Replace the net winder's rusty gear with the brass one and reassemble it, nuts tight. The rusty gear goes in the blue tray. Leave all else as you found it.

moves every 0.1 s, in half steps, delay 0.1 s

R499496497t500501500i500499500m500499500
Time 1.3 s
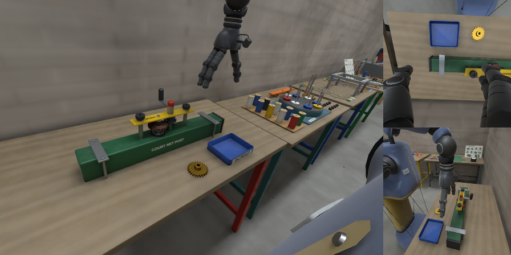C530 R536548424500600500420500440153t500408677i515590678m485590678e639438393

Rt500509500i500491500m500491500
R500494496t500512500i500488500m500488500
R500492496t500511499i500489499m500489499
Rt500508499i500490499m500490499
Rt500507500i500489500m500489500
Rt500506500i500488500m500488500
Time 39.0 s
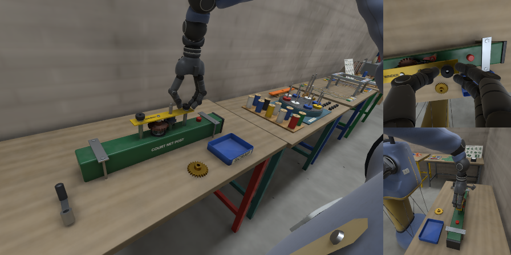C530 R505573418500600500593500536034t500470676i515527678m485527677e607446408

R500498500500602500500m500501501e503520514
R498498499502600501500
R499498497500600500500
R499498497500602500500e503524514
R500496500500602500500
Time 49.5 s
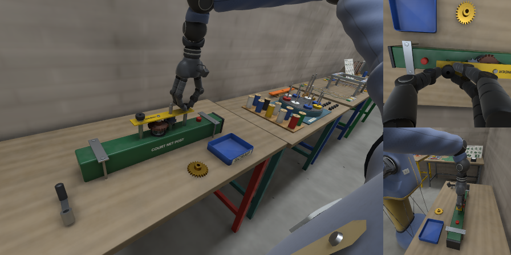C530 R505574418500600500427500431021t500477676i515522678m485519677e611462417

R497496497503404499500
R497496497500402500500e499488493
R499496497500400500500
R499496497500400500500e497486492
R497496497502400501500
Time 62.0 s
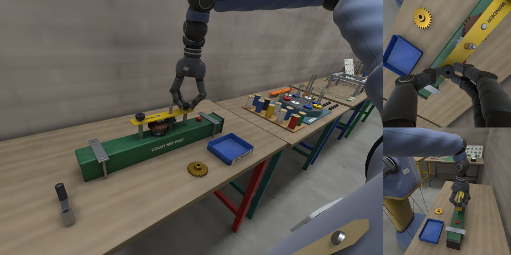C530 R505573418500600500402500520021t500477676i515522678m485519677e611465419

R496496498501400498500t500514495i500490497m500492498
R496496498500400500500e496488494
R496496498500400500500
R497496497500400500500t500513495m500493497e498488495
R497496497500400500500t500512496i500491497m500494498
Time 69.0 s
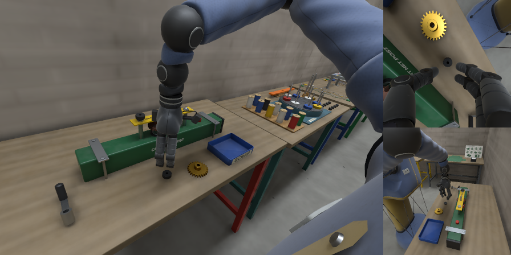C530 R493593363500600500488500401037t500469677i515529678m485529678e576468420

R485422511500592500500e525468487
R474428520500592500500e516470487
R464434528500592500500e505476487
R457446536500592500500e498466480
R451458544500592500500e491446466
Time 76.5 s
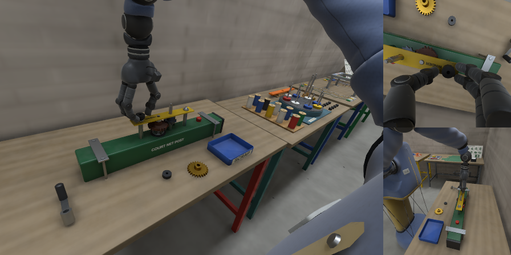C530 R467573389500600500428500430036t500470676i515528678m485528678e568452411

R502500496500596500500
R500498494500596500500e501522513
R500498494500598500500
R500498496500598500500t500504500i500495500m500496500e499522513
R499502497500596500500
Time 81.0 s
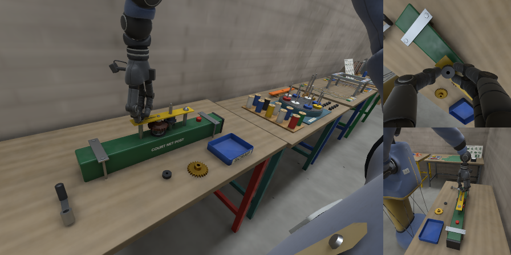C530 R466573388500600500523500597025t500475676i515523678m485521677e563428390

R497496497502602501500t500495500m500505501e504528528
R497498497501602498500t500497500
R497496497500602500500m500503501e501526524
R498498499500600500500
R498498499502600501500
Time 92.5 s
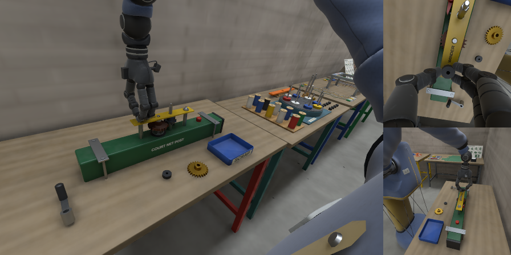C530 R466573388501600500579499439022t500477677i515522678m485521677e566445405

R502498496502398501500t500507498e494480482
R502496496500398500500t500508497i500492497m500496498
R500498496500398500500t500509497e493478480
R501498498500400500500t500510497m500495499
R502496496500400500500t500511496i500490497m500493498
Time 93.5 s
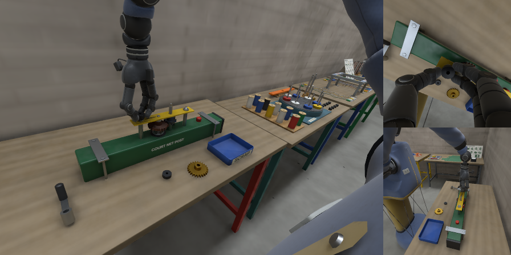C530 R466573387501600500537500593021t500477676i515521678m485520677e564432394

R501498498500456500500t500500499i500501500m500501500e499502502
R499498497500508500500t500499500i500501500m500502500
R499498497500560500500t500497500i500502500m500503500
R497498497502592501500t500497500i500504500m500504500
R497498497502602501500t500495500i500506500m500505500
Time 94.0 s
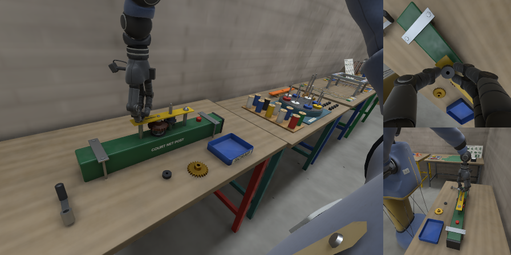C530 R466573388501600500519500598026t500475676i515523678m485522677e564432394

R497496497500602500500m500505500
R499498497500602500500m500503501e504528526
R498498499500602500500m500502501
R496498498500602500500
R498498499500602500500e501528522
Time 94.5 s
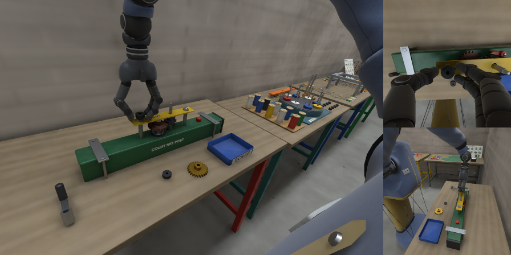C530 R466573388500600500590500544036t500470676i515529678m485528678e566439400

R500498500500602500500
R499496497500602500500
R501498498501602498500e501526518
R501498498501600498500
R501498498502600501500
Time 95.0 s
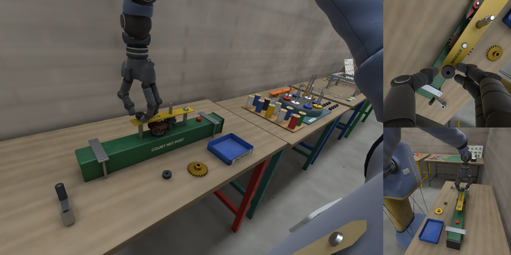C530 R466573388500600500589499454036t500470676i515529678m485528678e567446406

R501496498502602501500e503526519
R501498498500602500500
R499498497500602500500e500524515
R501498498500600500500
R501498498500600500500e502524516
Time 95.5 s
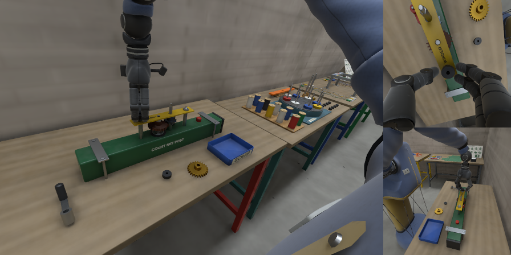C530 R466573388500600500516500401036t500470676i515529678m485528678e568452410

R503498499500602500500
R502498496500602500500e503524514
R502498496500602500500
R502498496500600500500e501522513
R500496496500598500500
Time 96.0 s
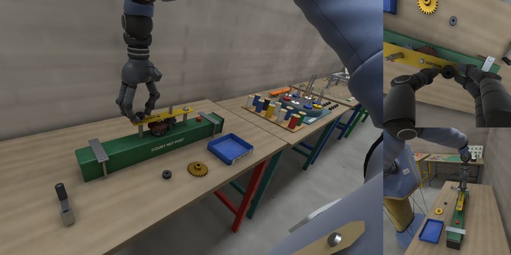C530 R467573389500600500431500428036t500470676i515529678m485528678e568457414

R500498496500598500500
R500498496500596500500e500522511
R502498496500596500500t500504500i500496500m500495500
R500496494500598500500t500505500i500495500e501518509
R500498496500596500500i500495500m500494500
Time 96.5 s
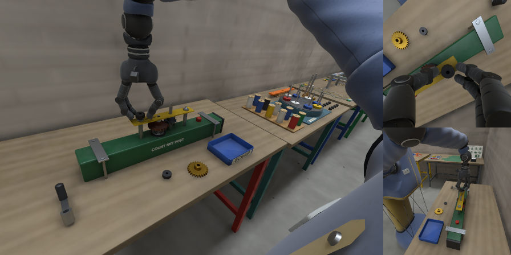C530 R467573388500600500400500508035t500470676i515528678m485528678e569462416

R500498496500568500500t500505500i500495500m500496500
R499498497500530500500t500503499i500498499m500497499
R499498497t500508497i500494498m500493498
Rt500514495i500489496m500489496
Rt500517494i500488496m500488496
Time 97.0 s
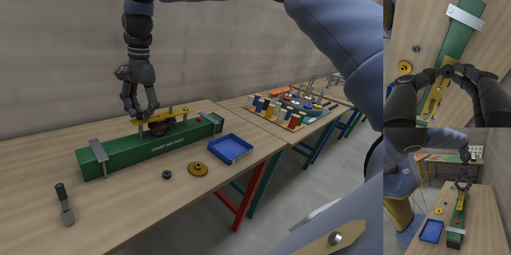C530 R467573388500600500416501554023t500476676i515522678m485521678e569465418

R499496497500472500500i500488496
R498496499500432500500i500488496m500489496e500486494
R498496499500406500500
R498496499502400501500
R498496499500400500500e499484491
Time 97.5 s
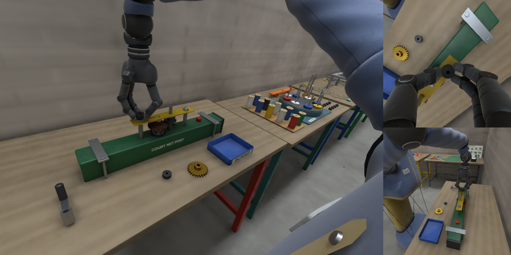C530 R467573388501600500401501516020t500478676i515521677m485519677e568463417

R499496497500400500500
R497496497500400500500e498480488
R497496497500402500500
R497496497502400501500
R497496497502400501500e498482488
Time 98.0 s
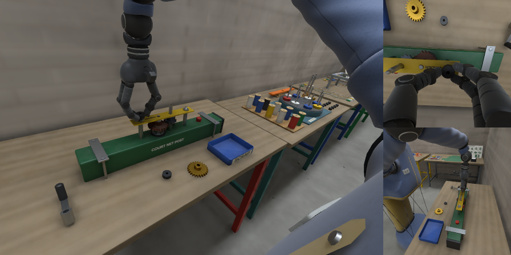C530 R466573389501600500427500432020t500478676i515521677m485519677e568458414

R498496495500400500500
R498496495501400498500e495480487
R500496496500400500500t500515495i500489497m500491497
R500496496500400500500e497480486
R500498496500400500500
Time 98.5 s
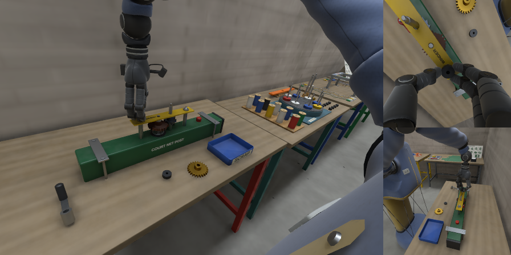C530 R466573388501600500509500400020t500477676i515521677m485519677e567452410

R500498494500402500500t500513495i500490497m500491497e495478485
R500498494500400500500t500512496m500492498
R500498494500400500500t500511496i500491497m500493498
R502498494500400500500t500510496i500492497e498480484
R502498494500400500500t500509497i500493498m500494498
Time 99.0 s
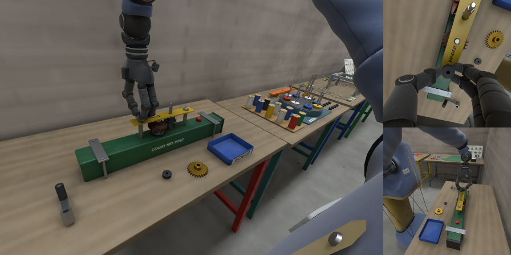C530 R466573388501600500584499445021t500477676i515521678m485519678e566446406

R502498494500400500500
R502498496500400500500t500511496e496480483
R502498496500400500500i500492498
R502498496500400500500
R503498497500400500500e497478481
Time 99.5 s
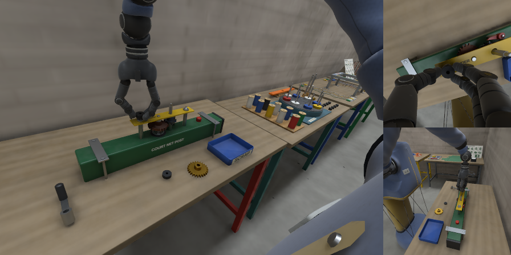C530 R466573387501600500594499533021t500477676i515522678m485519678e566440401

R502498496500400500500
R501498498500400500500
R501498498500402500500e495478481
R501498498500400500500
R501494498500400500500
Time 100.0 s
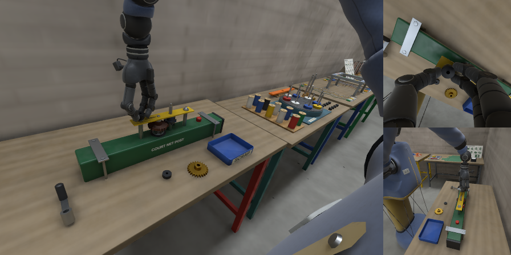C530 R466573387501600500532500595021t500477676i515522678m485519678e564433395

R501492498500404500500e497478477
R501492498500436500500t500509497
hold
hold
hold
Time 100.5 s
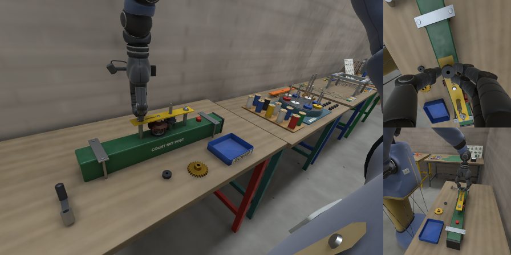C530 R467572388501600500468500595021t500477676i515522678m485519678e563428390

hold
R500482496
R500468489500504500500
R499470467500522500500
R497484440500540500500
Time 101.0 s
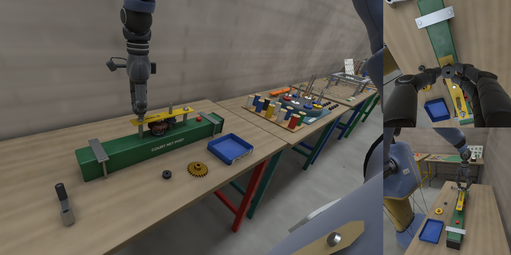C530 R467569387501600500470500595021t500477676i515522678m485519678e565427389

R493502419500548500500
R491516407500548500500e469510502
R492524401500548500500e461512501
R492526399500550500500e456516501
R494528400500550500500e454522502
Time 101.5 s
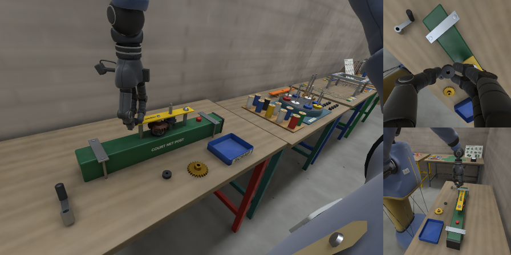C530 R465570367500600500510499600021t500477676i515522678m485519678e559428388

R495532403498550499500e449524502
R494546411498550499500
R493562423499550502500
R496580442499548502500
R498590462499548502500e436564523
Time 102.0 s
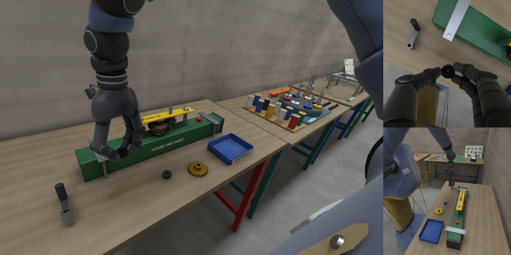C530 R464582344501600501553499585021t500477676i515522678m485519678e544434388

R499594482500550500500e443568528
R501588492500550500500e451570529
R502576496499542502500e466564529
R501562498499534502500
R501546498500520500500
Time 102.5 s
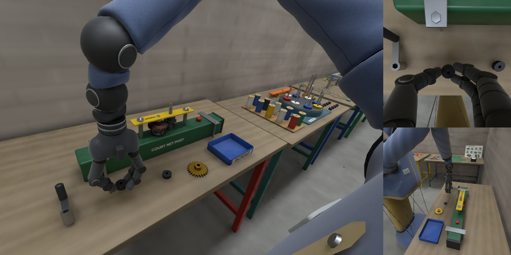C530 R463605339501600500584499555021t500477676i515522678m485519678e529451394

R501532498t500507498i500494498m500496499
R499518497t500502499i500498499m500499499
R499508497t500499500i500501500m500501500
Rt500498500i500502500m500502500
Rt500496500i500503500m500503500
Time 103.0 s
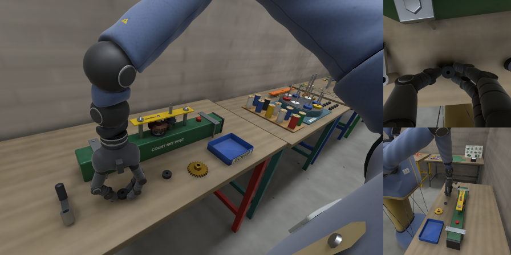C530 R464613339501600500588499547022t500477676i515522678m485521678e525458396

Rt500495500i500505500m500504500
Rt500493501i500507501m500508501
Rt500492501i500507501m500509501
R501498498t500490501i500510501m500512501
R501482498t500487501i500513501m500515500
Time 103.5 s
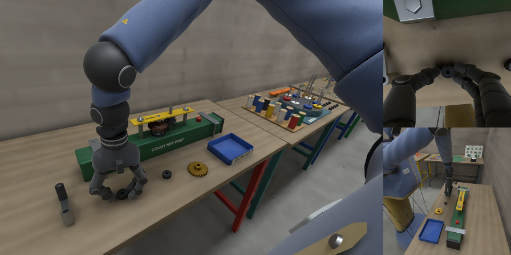C530 R464613339501600500588500547032t500472676i515526677m485525677e525458396

R499462497500502500500t500488501i500512501m500514500
R500438496502514501500t500498500i500504500m500504500e530460491
R502422496502528501500t500503500i500498500m500497500e540450488
R502406496500538500500t500505500e548448490
R500396500500542500500i500497500e556448491
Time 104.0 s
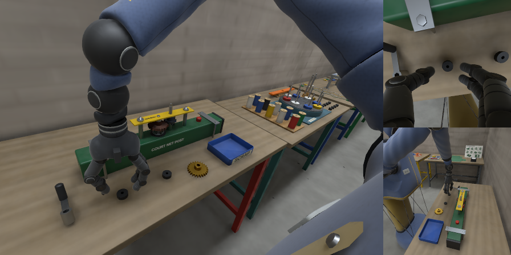C530 R464602339500600500593500538055t500461677i515538678m485538678e531450394

R502392512500542500500m500498500e564448492
R509398525499542497500e572454498
R516412550499544497500
R524432571501544498500
R530454589500544500500
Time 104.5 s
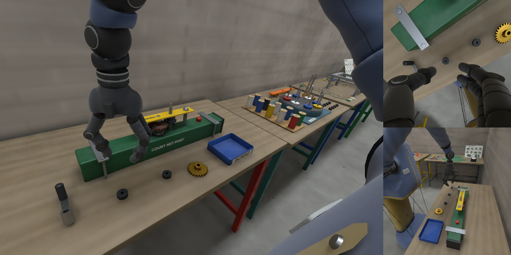C530 R465576345500600500600500500049t500464677i515535678m485535678e549437393

R533470596500544500500e581504530
R534478599501542498500e575506527
R532480598503542499500e571508523
R532482598503544499500e568514524
R534480599503544499500e565514521
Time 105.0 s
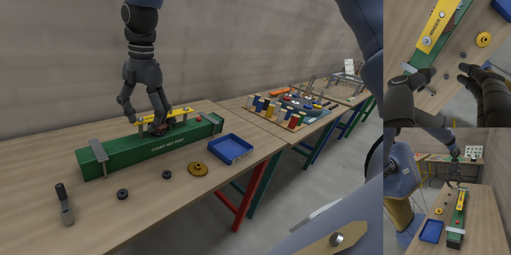C530 R474568370500600499592500461049t500464677i515535678m485535678e571437400

R534480599503542499500e561512519
R533486596503542499500e553514518
R529502590502544501500e543522520
R525524575503540499500
R515546543503522499500
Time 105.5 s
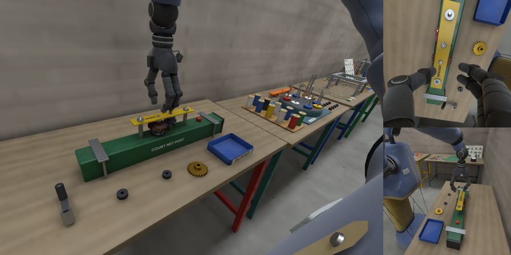C530 R483565397500600499569500428049t500464677i515535678m485535678e587441406

R504560512t500505500i500494500m500496500
R499552497
R500534496502500501500t500505500m500496500
R500516496t500505500i500494500m500496500
R500504496500500500500t500501500i500495500m500496500
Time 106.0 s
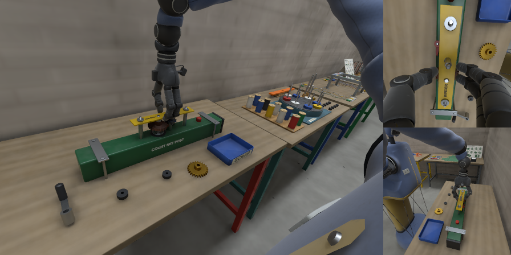C530 R485578403501600500562500421040t500468677i515530678m485531678e586449411

Ri500499500m500496501
Rt500502499i500498499m500501500
Rt500509498i500494498m500496499
Rt500516496i500488497m500491497
R501494498t500520494i500485496m500487496
R501484498e504492495
R500468496i500484495m500486496
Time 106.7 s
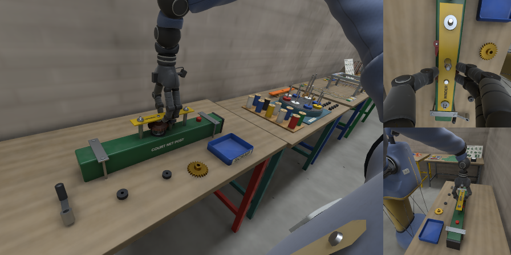C530 R485578403501600500562500421035t500471677i515528678m485528678e586450411

R500450496
R500438494
R499426487
R496426472e508464475
R492456440e491474479
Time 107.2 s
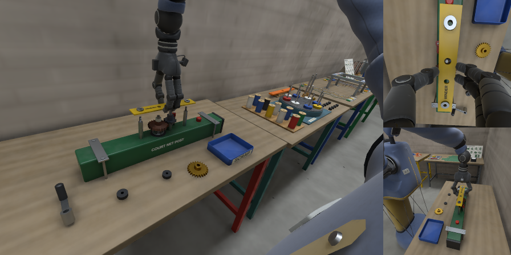C530 R485566402500600500562500421035t500471677i515528678m485528678e589444407

R488492410e476488490
R488518395e464502498
R488526395e459504500
R489530398e452506500
R489530398e448508500
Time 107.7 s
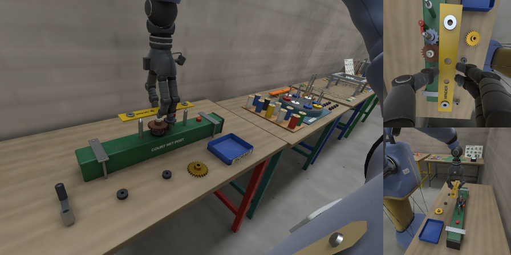C530 R483565380501600501562500421035t500471677i515528678m485528678e583439404

R488534400e442512499
R488544404e436518502
R491560418e432530506
R493578434e431544514
R495590459e437556521
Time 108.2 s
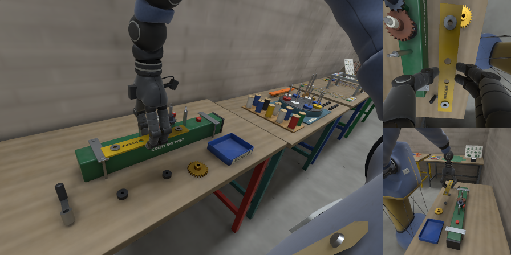C530 R480577356501600501562500421035t500471677i515528678m485528678e565442403

R498594480e446562525
R501588492e458564528
R502578496e464558524
R501564498e471550518
R499550497e477542514
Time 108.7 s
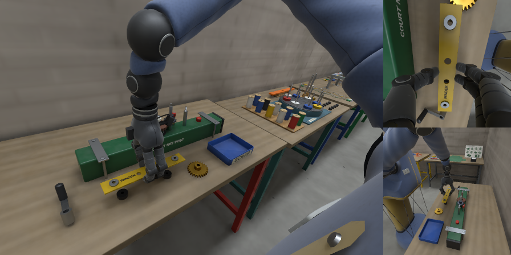C530 R479601351501600500562499421035t500471677i515528678m485528678e550456408

R499536497500502500500e485534511
R501528498t500513496i500489497m500490497e490524509
R501514498t500504499i500497499m500497499e497516507
R501504498t500499500i500501500m500501500e500508504
Rt500498500i500502500m500502500
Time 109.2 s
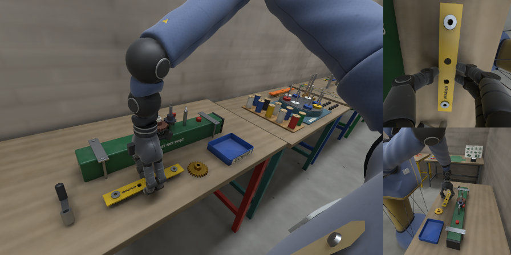C530 R479611350501600500561499421035t500471677i515528678m485528678e546463410

Rt500497500i500503500m500503500
R499500497t500496500i500505500m500504500
Rt500494500i500506500m500506500
Rt500496500m500504500
Ri500502500
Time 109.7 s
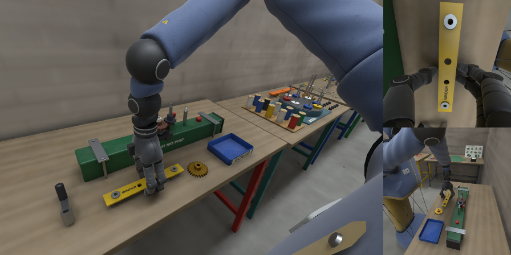C530 R479612350501600500561499421046t500465677i515534679m485533678e545464410

R499486497
R499470497t500501500i500498500m500499500
R501448498500498500500t500506500i500494500m500491500
R501430498500496500500m500490500
R499414497500494500500t500506500i500494500m500495500e543444481
